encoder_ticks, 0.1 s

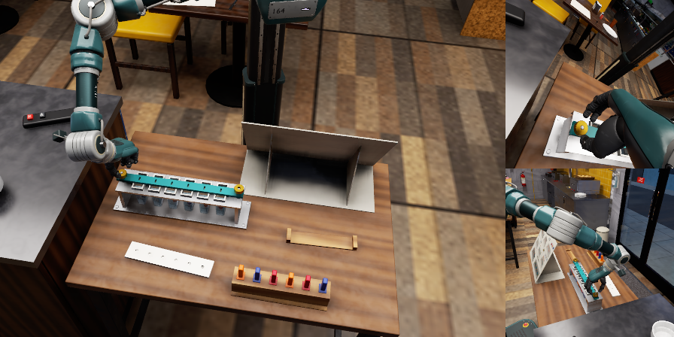R joints 64 75 -97 70 -69 90 23, 325 -500 141, 0 0 -100, -84 55 0, 28, tips 11 25 124, 24 67 125, 6 69 125, -10 43 56, -22 41 51. Torso joints 881. Base. Camera 1197 -329 1099, -64 15 -75, 19 98 4
2772,2906,941,2847,1260,3076,2305,28,11,25,124,24,67,125,6,69,125,-10,43,56,-22,41,51,881,0,0,2048

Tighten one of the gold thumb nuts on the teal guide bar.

2800,2898,949,2925,1214,3105,2327,42,14,18,125,23,74,125,6,75,126,-10,41,63,-21,39,57,881,0,0,2048
